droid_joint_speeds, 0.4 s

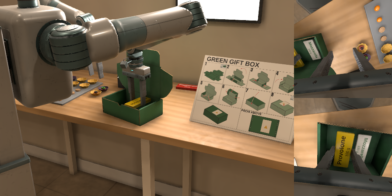R joints 97 9 -114 109 -92 66 -91, 496 35 75, 3 0 -100, -17 99 0, 54. L joints 109 60 -117 140 81 -75 86, 436 288 156, 12 0 -99, -10 99 -1, 68. Torso joints 778. Base. Camera -319 -1066 633, 58 73 -37, 78 -63 -3

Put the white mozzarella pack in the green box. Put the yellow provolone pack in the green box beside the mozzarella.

[-0.11, -0.03, -0.08, -0.06, -0.13, -0.07, 0.03, 0.46, 0.04, 0.11, -0.01, -0.01, 0.01, -0.03, -0.13, 0.47, -0.004, 0.000, 0.000, 0.000]
